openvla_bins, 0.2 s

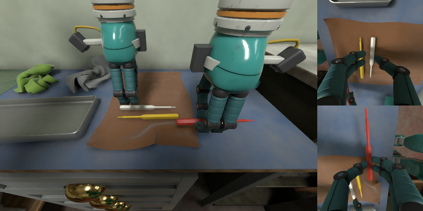R 89 26 222, 0 73 68, 0 68 -73, 8, tips 0 -15 146, 12 11 146, -12 11 147. L -63 -27 275, 1 72 69, 0 -69 72, 20, tips 0 19 146, 12 -18 146, -12 -18 146. Base. Head 0 43. Camera 1049, 0 -73 -68

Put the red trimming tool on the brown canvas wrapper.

113 127 130 128 128 128 0 128 128 127 128 128 128 128 129 128 115 129 120 128 128 128 40 128 128 128 128 128 128 128 128 128 128 128 128 128 128
